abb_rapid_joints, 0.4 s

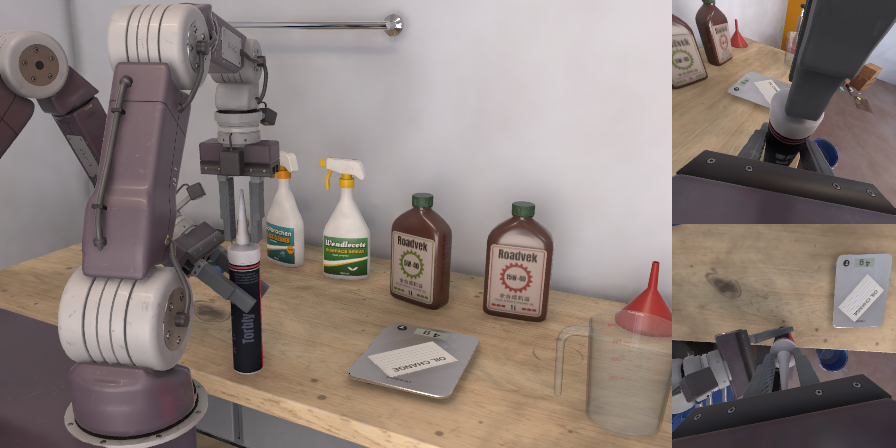R joints -19 18 85 0 76 3, 414 -64 234, 0 0 -100, 29 -96 0, 32. L joints -11 29 125 96 48 -149, 417 -76 131, 21 -79 -57, -97 -25 0, 48. Torso joints 695. Camera -381 -681 546, 83 47 -29, 49 -87 0
T_ROB_R: MoveAbsJ [-19.4,18.3,85.3,-0.2,76.4,2.8], vmax, fine, tool0;
T_ROB_R: g_MoveTo 32.1;
T_ROB_L: MoveAbsJ [-10.6,29.4,125.5,95.7,48.3,-149.3], vmax, fine, tool0;
T_ROB_L: g_MoveTo 48.3;
Set_torso [694.9];

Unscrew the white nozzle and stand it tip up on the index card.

T_ROB_R: MoveAbsJ [-19.4,18.3,85.1,-0.1,76.7,53.2], vmax, fine, tool0;
T_ROB_L: MoveAbsJ [-10.5,29.2,125.6,95.7,48.3,-149.2], vmax, fine, tool0;
T_ROB_L: g_MoveTo 42.3;
